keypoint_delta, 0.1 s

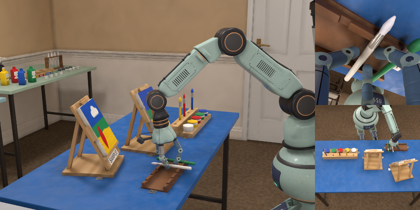R 36 577 1328, 18 98 -6, 36 -1 93, 28, tips 0 -23 147, 17 11 146, -20 11 146. Base. Camera 608, 0 25 97, 100 1 0

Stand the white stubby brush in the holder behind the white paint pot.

R500502500498499495501500504t500503499i502499501m502499500 B500500500
